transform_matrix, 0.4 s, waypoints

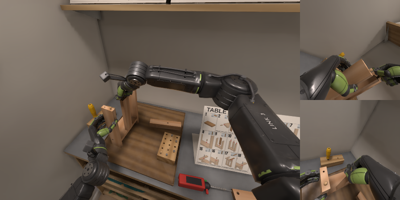R 576 14 278, 1 24 -97, 99 15 5, 0, tips 35 65 102, 21 42 64, 5 40 63, -9 37 59, -22 38 54. L 522 78 226, 79 -61 0, -61 -79 -1, 53, tips 15 -12 124, 22 -80 125, 4 -81 125, -12 -81 122, -27 -76 109. Base. Head -13 38. Camera 103 -20 635, 77 -17 -61, -22 -98 0
right matrix: -0.153 0.988 0.012 0.576 0.960 0.145 0.241 0.014 0.237 0.048 -0.970 0.278; gripper: 0.000; thumb: 0.035 0.065 0.102; index: 0.021 0.042 0.064; middle: 0.005 0.040 0.063; ring: -0.009 0.037 0.059; little: -0.022 0.038 0.054
left matrix: -0.006 -0.608 0.794 0.522 -0.006 -0.794 -0.608 0.078 1.000 -0.009 0.001 0.226; gripper: 0.053; thumb: 0.015 -0.012 0.124; index: 0.022 -0.080 0.125; middle: 0.004 -0.081 0.125; ring: -0.012 -0.081 0.122; little: -0.027 -0.076 0.109
base: 0.000 0.000 0.000
head: -0.222 0.659

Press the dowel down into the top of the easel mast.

right matrix: -0.153 0.988 0.012 0.580 0.959 0.145 0.242 0.015 0.237 0.048 -0.970 0.276; thumb: 0.034 0.065 0.102; middle: 0.005 0.040 0.067; ring: -0.009 0.037 0.058; little: -0.022 0.037 0.055
left matrix: -0.003 -0.607 0.794 0.525 -0.003 -0.794 -0.607 0.079 1.000 -0.004 0.001 0.225; gripper: 0.039; thumb: 0.019 -0.065 0.103; index: 0.020 -0.050 0.117; middle: 0.004 -0.063 0.121; ring: -0.011 -0.073 0.120
